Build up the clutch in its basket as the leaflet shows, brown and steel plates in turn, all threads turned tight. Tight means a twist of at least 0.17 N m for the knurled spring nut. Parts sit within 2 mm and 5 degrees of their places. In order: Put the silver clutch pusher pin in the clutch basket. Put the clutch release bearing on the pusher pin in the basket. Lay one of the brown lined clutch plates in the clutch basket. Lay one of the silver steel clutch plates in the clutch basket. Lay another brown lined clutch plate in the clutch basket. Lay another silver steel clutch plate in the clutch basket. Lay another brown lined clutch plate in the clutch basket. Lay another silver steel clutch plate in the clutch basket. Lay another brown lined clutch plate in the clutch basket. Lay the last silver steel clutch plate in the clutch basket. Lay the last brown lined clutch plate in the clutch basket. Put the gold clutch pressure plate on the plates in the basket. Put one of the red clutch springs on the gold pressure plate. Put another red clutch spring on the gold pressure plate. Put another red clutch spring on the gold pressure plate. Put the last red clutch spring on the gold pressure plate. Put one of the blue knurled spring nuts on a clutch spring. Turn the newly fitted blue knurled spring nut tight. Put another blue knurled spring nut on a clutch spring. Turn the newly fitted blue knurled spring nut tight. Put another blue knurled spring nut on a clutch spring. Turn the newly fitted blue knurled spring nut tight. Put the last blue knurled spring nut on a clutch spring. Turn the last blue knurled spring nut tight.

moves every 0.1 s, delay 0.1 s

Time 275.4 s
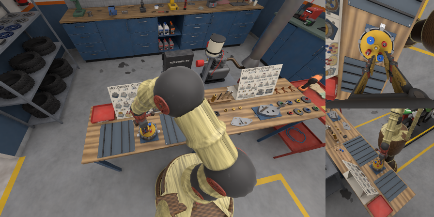C556 R464703337500600500560500420027e507550291

R501498499500445500500
R501498499500445500500
R502499499500445500500
R502499499501457500500
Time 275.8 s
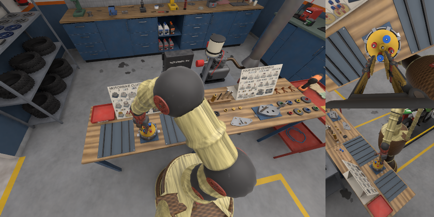C556 R464703337500600500599500485027e507550291

R501498499501478500500
R501498499500494500500
R501498499
hold
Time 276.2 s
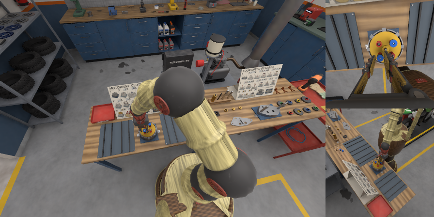C556 R464703337500600500599500515027e507550291

R501498499500500500485
hold
hold
hold
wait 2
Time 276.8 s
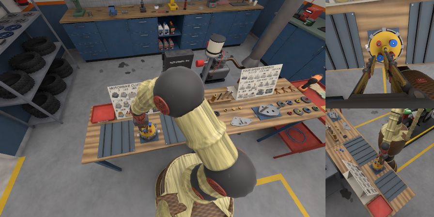C556 R464703337501600500599499515022e507550291

hold
hold
hold
hold
